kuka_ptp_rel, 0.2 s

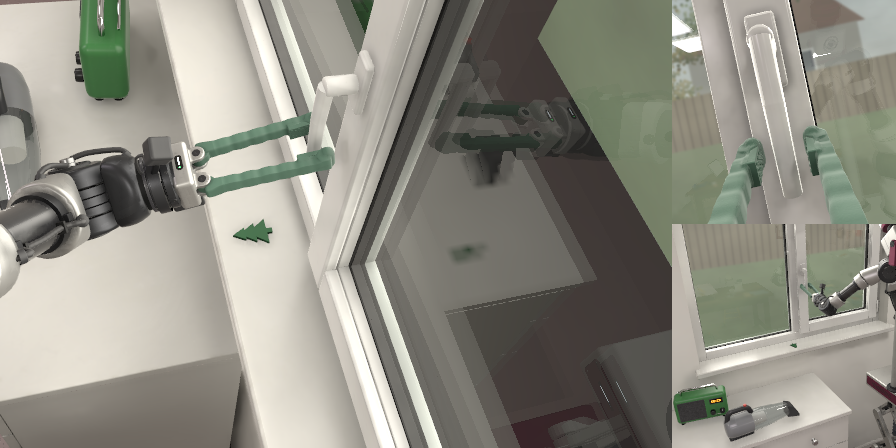R joints -62 14 -4 115 -121 74 -43, 521 357 550, 98 -1 22, -1 -100 -1, 32. Torso joints 261. Camera 297 -119 1174, 29 49 -83, 95 -28 16

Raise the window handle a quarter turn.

PTP_REL {A1 0.10, A2 0.13, A3 -0.03, A4 -0.34, A5 0.15, A6 -0.31, A7 -0.20}
